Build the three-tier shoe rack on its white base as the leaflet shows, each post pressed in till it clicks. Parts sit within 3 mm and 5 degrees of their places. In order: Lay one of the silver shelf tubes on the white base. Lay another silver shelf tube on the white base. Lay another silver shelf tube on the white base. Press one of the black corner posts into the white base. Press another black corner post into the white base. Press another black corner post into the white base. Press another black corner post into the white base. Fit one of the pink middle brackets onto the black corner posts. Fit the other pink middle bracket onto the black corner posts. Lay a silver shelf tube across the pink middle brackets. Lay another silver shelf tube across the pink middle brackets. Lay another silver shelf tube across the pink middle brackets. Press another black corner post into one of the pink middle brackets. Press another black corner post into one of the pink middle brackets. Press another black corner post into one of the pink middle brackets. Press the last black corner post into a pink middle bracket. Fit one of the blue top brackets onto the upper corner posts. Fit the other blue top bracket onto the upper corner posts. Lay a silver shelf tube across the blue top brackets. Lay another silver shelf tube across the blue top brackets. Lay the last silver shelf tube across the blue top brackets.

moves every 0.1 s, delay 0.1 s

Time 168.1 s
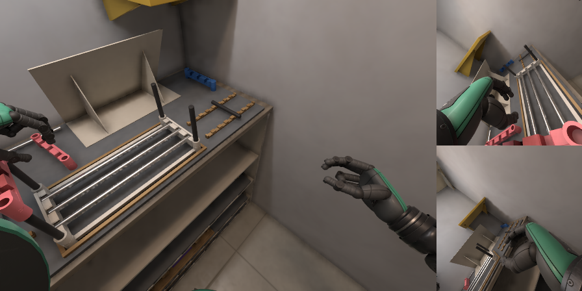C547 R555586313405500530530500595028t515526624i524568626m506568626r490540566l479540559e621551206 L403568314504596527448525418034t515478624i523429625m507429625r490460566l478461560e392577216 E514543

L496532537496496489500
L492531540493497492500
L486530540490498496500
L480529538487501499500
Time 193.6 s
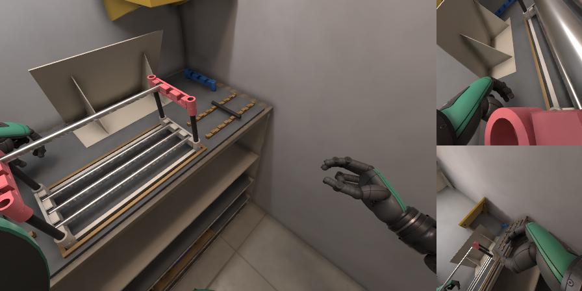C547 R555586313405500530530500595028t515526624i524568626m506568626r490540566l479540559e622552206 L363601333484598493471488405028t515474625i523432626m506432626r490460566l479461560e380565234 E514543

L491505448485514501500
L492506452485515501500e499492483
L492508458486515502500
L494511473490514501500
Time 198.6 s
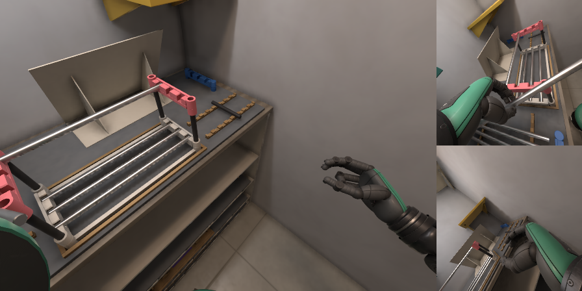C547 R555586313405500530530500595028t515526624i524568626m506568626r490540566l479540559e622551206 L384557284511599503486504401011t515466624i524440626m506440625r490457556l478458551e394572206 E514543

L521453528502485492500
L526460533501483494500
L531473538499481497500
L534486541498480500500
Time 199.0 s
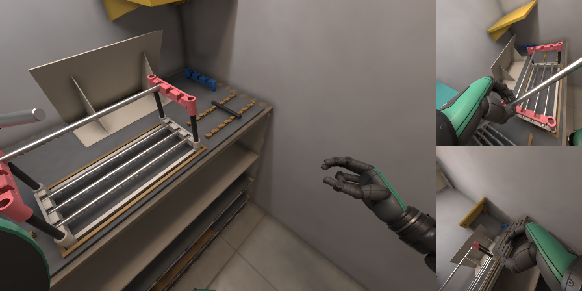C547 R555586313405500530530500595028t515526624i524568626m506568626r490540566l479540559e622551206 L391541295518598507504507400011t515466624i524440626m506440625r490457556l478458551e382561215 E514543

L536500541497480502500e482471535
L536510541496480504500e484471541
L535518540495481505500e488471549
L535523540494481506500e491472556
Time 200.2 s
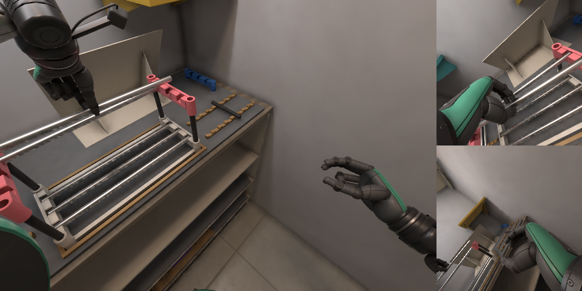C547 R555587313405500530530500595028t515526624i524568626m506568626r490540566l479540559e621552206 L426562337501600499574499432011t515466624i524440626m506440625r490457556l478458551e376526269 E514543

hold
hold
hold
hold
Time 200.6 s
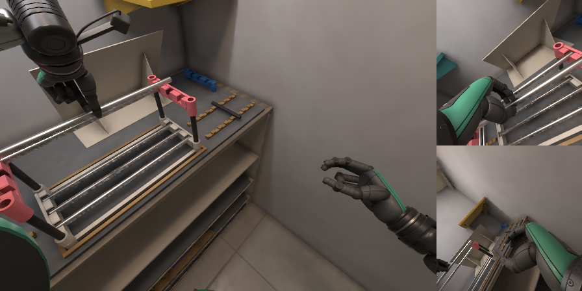C547 R555587313405500530530500595028t515526624i524568626m506568626r490540566l479540559e621552206 L426563337501600500574500433011t515466624i524440626m506440625r490457556l478458551e376526269 E514543

L499505498500499500500
L498510497500498500500
L499511498499498501500
L500508500498499502500
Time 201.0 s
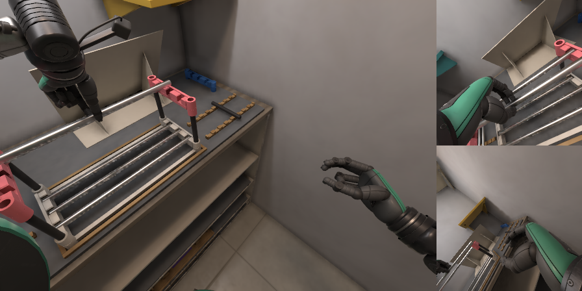C547 R555587313405500530530500595028t515526624i524568626m506568626r490540566l479540559e621552207 L425565336501600500575499434011t515466624i524440626m506440625r490457556l478458551e376527269 E514543

L501507501498500502500
L501507501
L501506502
L502505502
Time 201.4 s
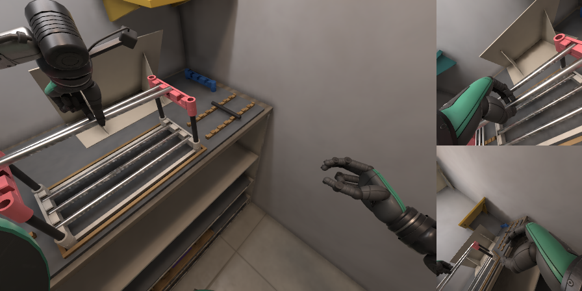C547 R555587313405500530530500595028t515526624i524568626m506568626r490540566l479540559e621552206 L425568337498600498576500434011t515466624i524440626m506440625r490457556l478458551e377526270 E514543

L501505501501500499500
L500505500
L500505499502500498500
L500505499
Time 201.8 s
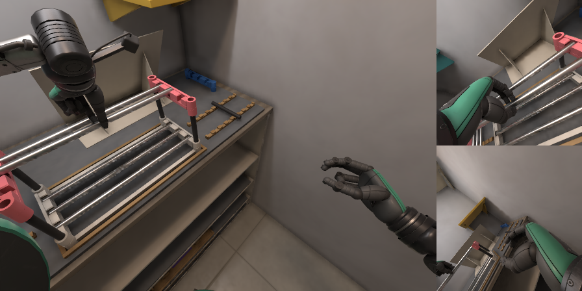C547 R555587313405500530530500595028t515526624i524568626m506568626r490540566l479540559e621552206 L426570337499600498576499434011t515466624i524440626m506440625r490457556l478458551e377527270 E514543

hold
hold
hold
E502500
E519497
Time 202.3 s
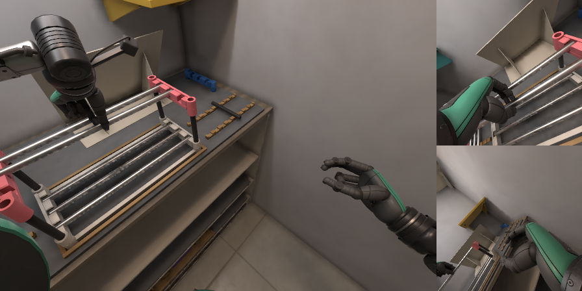C547 R555587313405500530530500595028t515526624i524568626m506568626r490540566l479540559e621552206 L426572337501600500575499434011t515466624i524440626m506440625r490457556l478458551e376527269 E514543

E548492
E583487
E610483
E618482
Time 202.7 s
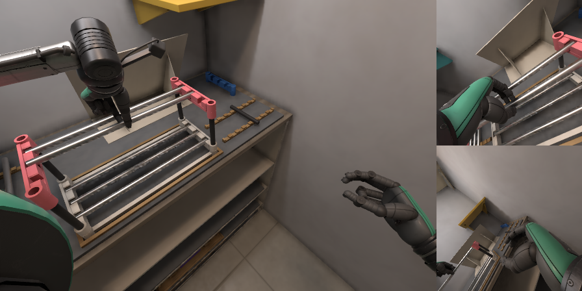C545 R567587303410500543543500590028t515526624i524568626m506568626r490540566l479540559e617552189 L442572346500600500565499424011t515466624i524440626m506440625r490457556l478458551e383528286 E523542

E606484
E574488
hold
hold
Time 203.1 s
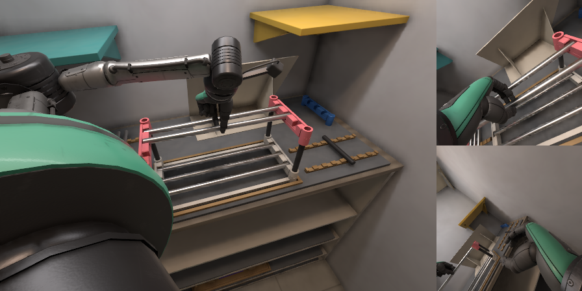C540 R593589265437500578578500563028t515526624i524568626m506568626r490540566l479540559e589554140 L498574357500600499526499404011t515466624i524440626m506440625r490457556l478458551e419530328 E548538

hold
hold
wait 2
L499501500t502487496m499505498
L499502500t501494498i499504499m500502499
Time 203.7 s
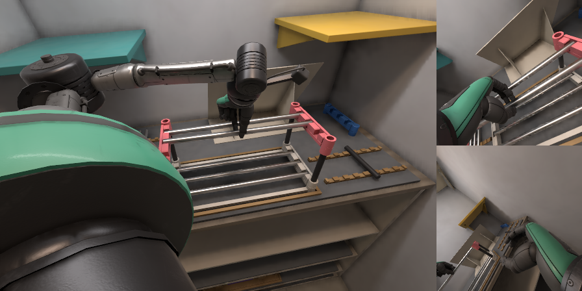C539 R595589259442500581581500558028t515526624i524568626m506568626r490540566l479540559e583555135 L506574357500600499521499402011t515466624i524440626m506440625r490457556l478458551e426530333 E552537

L500502500t500501500i500499500m501500500
L500498500t500501500i500499500m500499500
L500482500500498499500t500501500i500498500m500498500
L498466500499495498500t500502500i500498500m500497500
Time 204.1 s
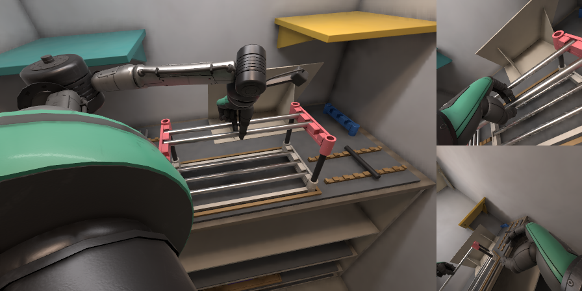C539 R595589259442500581581500558028t515526624i524568626m506568626r490540566l479540559e583554135 L506575357500600499521499402014t515468625i524439626m507439625r490457556l478458551e425530333 E552537

L488460501499491496500t500505500i500494500m500494500r500501502l500501502
L474464502498487493500t500506500i500494500r500503504
L457479504499487490500r500503505l501502505
L445493505500488489500r500501506l500501503e460549468
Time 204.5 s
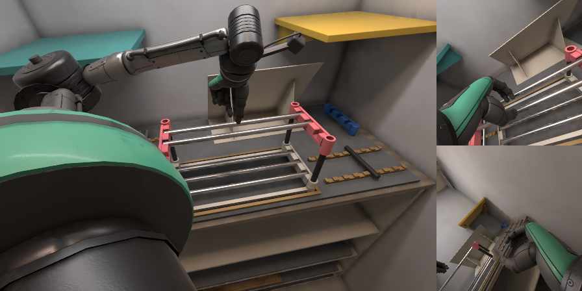C539 R595589259442500581581500558028t515526624i524568626m506568626r490540566l479540559e583554135 L501561357506600499532497405024t515472625i524434626m506433625r490459558l478459552e423530331 E552537

L439503505500490488500l501501505e460560457
L439507505500491488500r500499503l501501504e465556449
L439510505501491489500r500500502e469547442
L440510504501492490500e476542440
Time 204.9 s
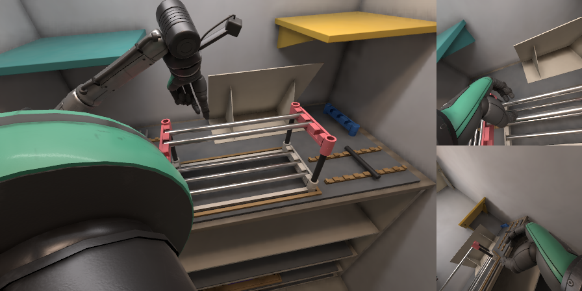C539 R595589259442500581581500558028t515526624i524568626m506568626r490540566l479540559e583555135 L479560359523597501544490411027t515474624i524432626m506432625r490460564l479460558e408551314 E552537

L440511502500492491500e485539441
L440514500500491491500r500500501e494535443
L442518497499491492500e499531445
L444521493498491493500e503526448
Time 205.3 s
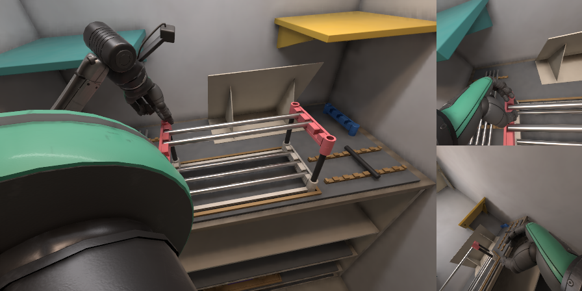C539 R595589259442500581581500558028t515526624i524568626m506568626r490540566l479540559e583554135 L458563360535594505552485416027t515474624i524432626m506432625r490460566l479461559e401568290 E552537

L449525487497491496500
L454529480495490499500
L463534473493490502500
L470536469491491504500
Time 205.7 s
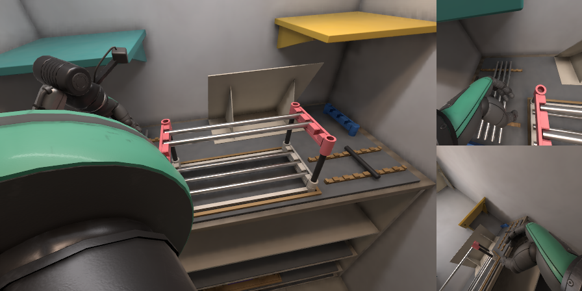C539 R595589259442500581581500558028t515526624i524568626m506568626r490540566l479540559e583555135 L434574354542591507562478425027t515474624i524432626m506432625r490460566l479461559e404577270 E552537

L473538473490489506500
L472538480489487506500
L470534493489484504500e498495490
L469528506490482502500e493494505
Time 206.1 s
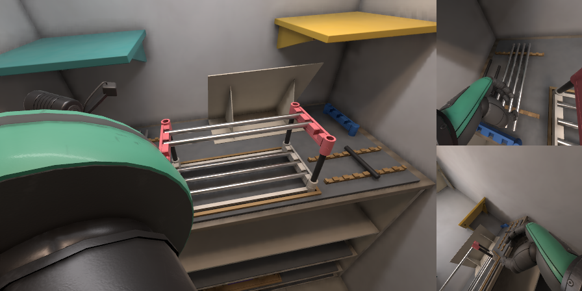C539 R595589260442500581581500558028t515526624i524568626m506568626r490540566l479540559e583555135 L423587344536593502573473437027t515474624i524432626m506432625r490460566l479461559e407579254 E552537

L469521518492481501500
L470517526494480500500
L471513531495480499500
L472511533495480498500
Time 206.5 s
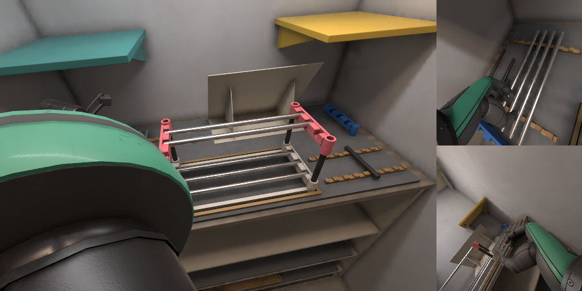C539 R595589259442500581581500558028t515526624i524568626m506568626r490540566l479540559e583555135 L408599348535594499587467464027t515474624i524432626m506432625r490460566l479461559e404577260 E552537

L472509534495480498500
L473510534495480498500e498492540
L476510532496480498500e499491537
L480512527496481498500
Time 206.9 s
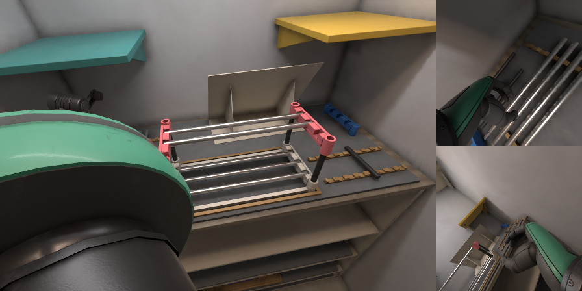C539 R595589259442500581581500558028t515526624i524568626m506568626r490540566l479540559e583555135 L397603361538592503592462492027t515474624i524432626m506432625r490460566l479461559e403575277 E552537

L489514517497483498500
L498515508498487498500e502499510
L502511502499492499500e500499502
L501504500500497500500
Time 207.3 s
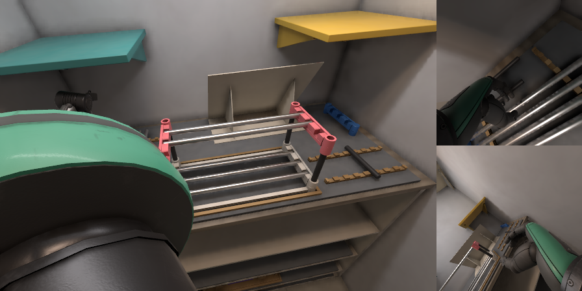C539 R595589259442500581581500558028t515526624i524568626m506568626r490540566l479540559e583554135 L391608369540591507590459514027t515474624i524432626m506432625r490460566l479461559e403574286 E552537

hold
L500499500
hold
hold
L503507501500500501500t500497500i500505499m500502500
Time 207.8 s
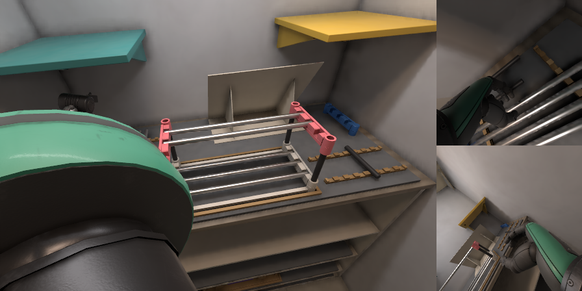C539 R595589259442500581581500558028t515526624i524568626m506568626r490540566l479540559e583554135 L392610369540591508589459518027t515474624i524432626m506432625r490460566l479461559e403573286 E552537

L506514502500500503500i499503499m500501500
L506517502t500493498i499505499m500503499r500500498l500500499
L504516501t500498500i500502500m500503500r499500500l500500501
L502510501t500496499i500501500m500501500r500500499l500501500
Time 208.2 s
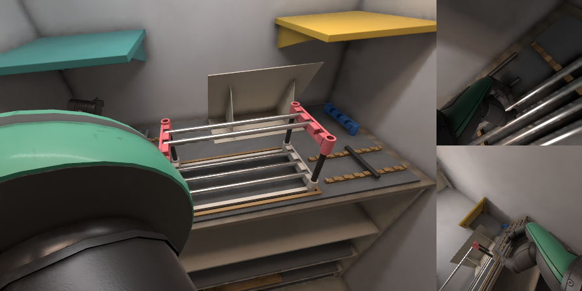C539 R595589259442500581581500558028t515526624i524568626m506568626r490540566l479540559e583554135 L393615370538592508590461518019t515469624i523437625m506435624r490460565l479461559e404574286 E552537

Lt500502501m500500501r500500501l500500501
L500500500t500499500i500501500m500501500
Lt501494498i500504499m500504499r500500498l500499498
Lt501487496i499506498m500506497r500500497l501500497
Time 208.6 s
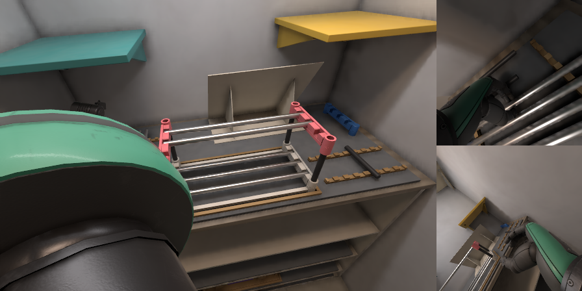C539 R595589259442500581581500558028t515526624i524568626m506568626r490540566l479540559e583554135 L394617370538592508590461518017t515469624i524438625m506436625r490460566l479461560e405575286 E552537

Lt500503501i500500501m500504501r500500501l500500501
Lt500502501i500499501m500499501r500500502l500500502
Lt500496499i500502499m500501499r500499500l500499500
Lt501488497i499505498m499504498r500500497l501500497
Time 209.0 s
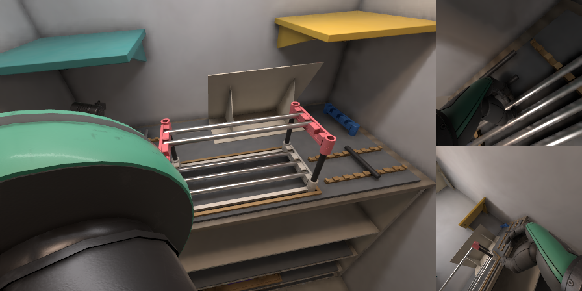C539 R595589259442500581581500558028t515526624i524568626m506568626r490540566l479540559e583554135 L394617370538592508590461518015t515468624i523438625m506438625r490460566l479461560e405575286 E552537

Lt501488496i499505498m499505498r500500497l501500497
Li499506499m500506498r500500497l501500498
Lt501490497i499506498r500500497l500500498
Lr500500497l500500498
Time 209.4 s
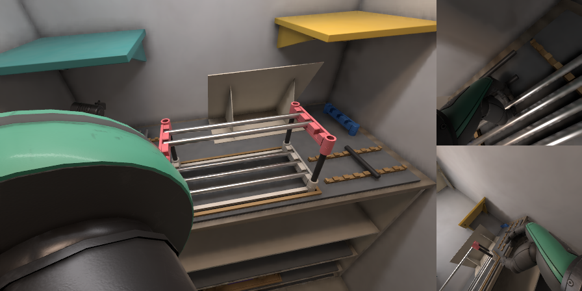C539 R595589259442500581581500558028t515526624i524568626m506568626r490540566l479540559e583554135 L394617370538592508590461518011t515465623i523439625m506439625r490460562l479460556e405575286 E552537

Li499506498r500500497l500500498
Lt501489497r500499497l500499498
hold
Lr500499498l500499498
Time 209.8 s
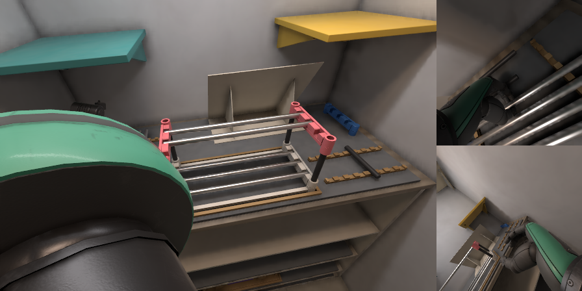C539 R595589259442500581581500558028t515526624i524568626m506568626r490540566l479540559e583554135 L394617370538592508590461518011t515466623i523439625m507439625r490459558l479460553e405575286 E552537

hold
hold
L500483500r499499499l500499499
L501468496500501500500
L505462480502506500500e488490480
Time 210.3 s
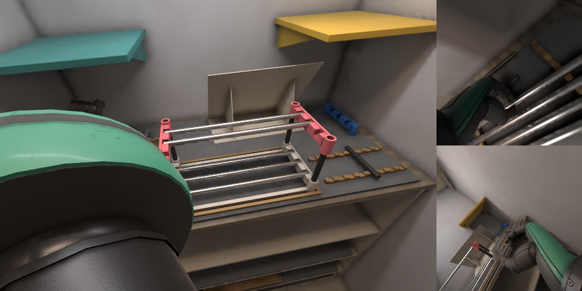C539 R595589259442500581581500558028t515526624i524568626m506568626r490540566l479540559e583554135 L394615370538592508590461518011t515465624i523439625m507439625r490458557l478459552e404575286 E552537

L509467461505512500500e485491456
L512472447507515499500e491498441
L514475444508516498500e501505438
L516476447508517498500e507506440
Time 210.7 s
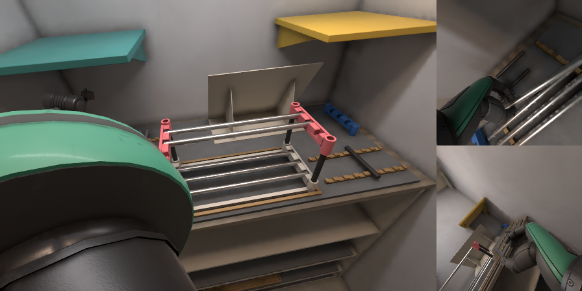C539 R595589259442500581581500558028t515526624i524568626m506568626r490540566l479540559e583555135 L398600355539592509592461500011t515465624i523439625m507439625r490458556l478458551e401573272 E552537

L520474454508518499500
L526470466508519499500
L531466479509520499500
L535462494509520499500
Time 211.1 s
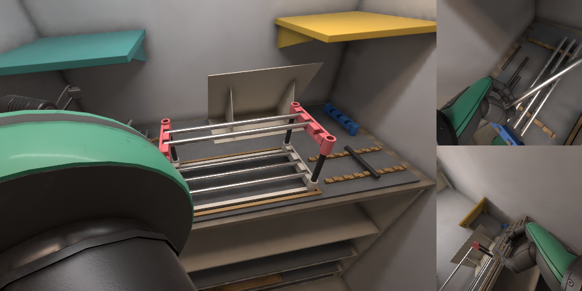C539 R595589259442500581581500558028t515526624i524568626m506568626r490540566l479540559e583555135 L407589338542590510589462473011t515465624i523439625m507439625r490458556l478458551e404575252 E552537

L538459506509519499500
L540459517508517499500
L539460524508515500500e482483538
L539462527507514500500e479473539
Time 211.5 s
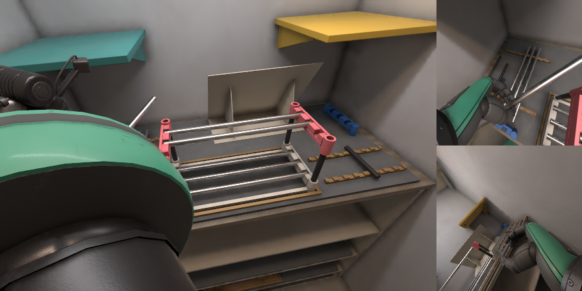C539 R595589259442500581581500558028t515526624i524568626m506568626r490540566l479540559e583555135 L423573342544589510579467448011t515465624i523439625m507439625r490458556l478458551e403575257 E552537

L541464526507514501500e484473543
L546467523506515502500e491477550
L550471520506515503500e496478551
L554477515505515505500e501478552
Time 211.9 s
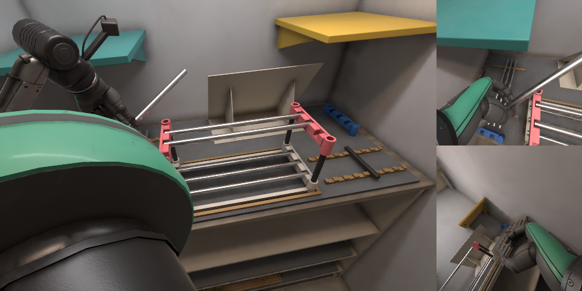C539 R595589260442500581581499558028t515526624i524568626m506568626r490540566l479540559e583555135 L438561351544589509568473432011t515465624i523439625m507439625r490458556l478458551e396564275 E552537

L557481510504515507500e507478555
L559488502503515509500e511475553
L561494497502514510500e513471551
L561501491502513511500
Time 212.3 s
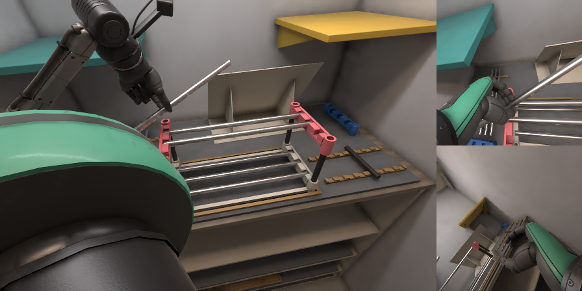C539 R595589259442500581581500558028t515526624i524568626m506568626r490540566l479540559e583555135 L463553355535594504553484416011t515465624i523439625m507439625r490458556l478458551e398555296 E552537

L560506486501513512500e528469551
L560508484500513513500e538471553
L559509483500513513500e544467550
L559511483501513513500
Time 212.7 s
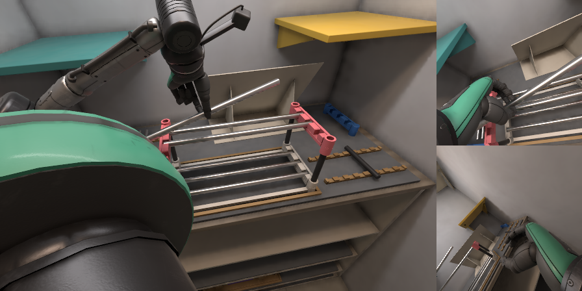C539 R595589259442500581581500558028t515526624i524568626m506568626r490540566l479540559e583555135 L488556351518598499539492408011t515465624i523439625m507439625r490458556l478458551e408542318 E552537

L556514483501513512500
L541517487501512509500e539469521
L524519492501511506500e521482509
L509513497e507490501
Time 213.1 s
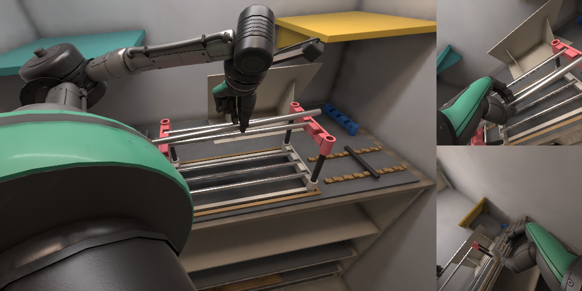C539 R595590260442500581581500558028t515526624i524568626m506568626r490540566l479540559e583555135 L506563345502600499523498403011t515465624i523439625m507439625r490458556l478458551e427527333 E552537

L502506499500503500500e501499500
hold
L500499500500500500500
hold
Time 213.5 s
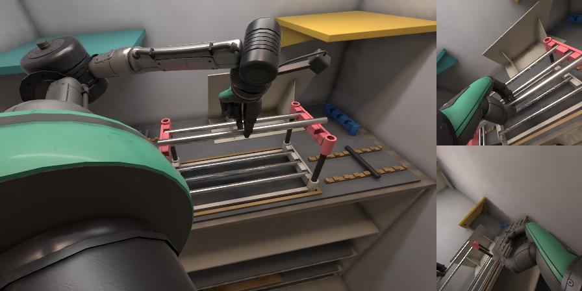C539 R595589259442500581581500558028t515526624i524568626m506568626r490540566l479540559e583554135 L508565344501600499519499402011t515466624i523439625m507439625r490458556l478458551e429525334 E552537

hold
L499505500
L499511500500501501500
L499512500499501502500
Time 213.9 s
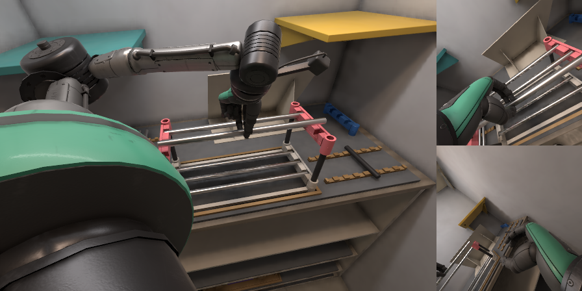C539 R595589259442500581581500558028t515526624i524568626m506568626r490540566l479540559e583554135 L508566344501600499519499402011t515466624i523439625m507439625r490458556l478458551e429525334 E552537

L500509500499500503500
L501507500500500503500
L502507500500500502500
L502506500
